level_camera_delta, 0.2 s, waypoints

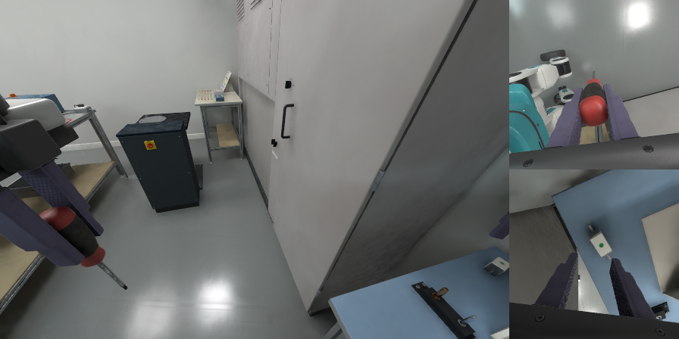R 648 399 250, -7 99 -9, -29 -11 -95, 48. L -232 206 130, 1 100 1, -10 -1 100, 29. Base. Camera 1344, 0 57 82, 100 0 0

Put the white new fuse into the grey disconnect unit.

R504500492508450499500 L500500500500500500471 B500500500
